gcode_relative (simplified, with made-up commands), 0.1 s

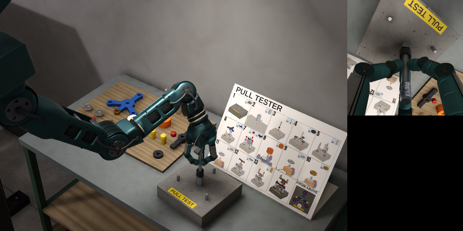R 526 -268 162, 1 1 -100, 16 99 1, 6, tips 0 -11 150, 11 6 150, -8 5 150. Base. Camera -563 -813 1271, 68 40 -61, 50 -87 -1

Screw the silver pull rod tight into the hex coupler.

G91 G1 X0.0 Y0.0 Z0.0 A0.3 B0.1 C-12.1 S0.0
M100 (thumb) 0.0 -1.2 1.1
M100 (index) 2.3 1.0 2.2
M100 (middle) -2.1 0.9 2.2
